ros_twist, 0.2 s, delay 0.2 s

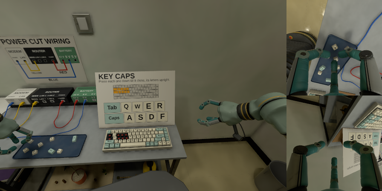R 395 -405 130, 65 27 -71, 26 80 54, 56, tips 0 -36 147, 31 18 147, -31 18 146. L 526 414 58, 0 0 -100, 77 64 0, 22, tips 0 19 133, 17 -10 133, -16 -9 133. Base. Camera 108 -25 535, 77 -22 -60, -28 -96 0

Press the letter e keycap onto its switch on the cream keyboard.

right_twist: {linear: {x: 0.000, y: 0.000, z: 0.000}, angular: {x: 0.00, y: 0.00, z: 0.00}}
right_gripper: {position: 0.056}
right_thumb: {thumb_x: 0.000, thumb_y: 0.000, thumb_z: 0.000}
right_index: {index_x: 0.000, index_y: 0.000, index_z: 0.000}
right_middle: {middle_x: 0.000, middle_y: 0.000, middle_z: 0.000}
left_twist: {linear: {x: 0.005, y: -0.002, z: -0.098}, angular: {x: 0.00, y: 0.00, z: 0.00}}
left_gripper: {position: 0.022}
left_thumb: {thumb_x: 0.000, thumb_y: 0.000, thumb_z: 0.000}
left_index: {index_x: 0.000, index_y: 0.000, index_z: 0.000}
left_middle: {middle_x: 0.000, middle_y: 0.000, middle_z: 0.000}
cmd_vel: {linear: {x: 0.000, y: 0.000}, angular: {z: 0.00}}
